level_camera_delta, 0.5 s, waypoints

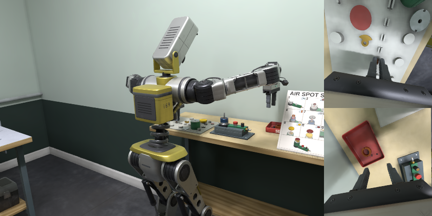R 594 383 1514, 0 100 0, -73 0 -69, 50. L 71 507 1761, 0 100 0, -64 0 -77, 9. Base. Camera 536, -1 23 97, 100 6 0

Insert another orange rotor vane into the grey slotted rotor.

R501501500500500500500 L500500500500499500491 B499500500
